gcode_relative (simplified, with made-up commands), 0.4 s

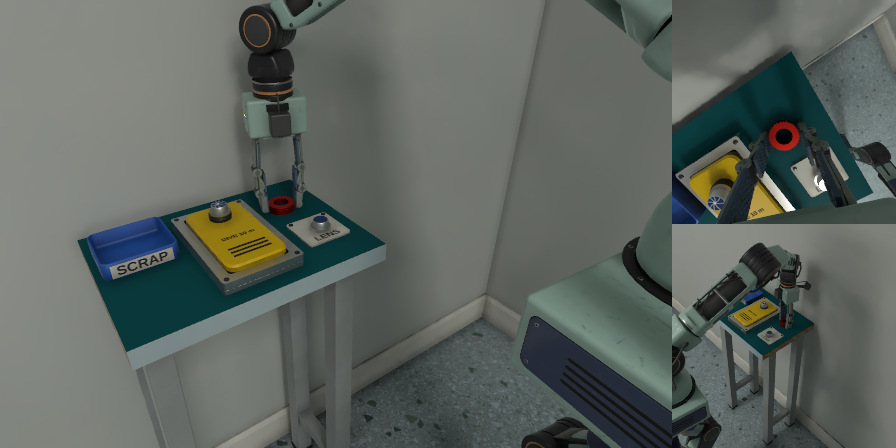R 604 172 25, -1 0 -100, -21 -98 0, 47. Camera -88 455 406, 75 -43 -51, -50 -87 0

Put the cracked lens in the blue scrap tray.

G91 G1 X0.1 Y-0.2 Z-0.4 A0.1 B0.1 C-0.1 S60.2
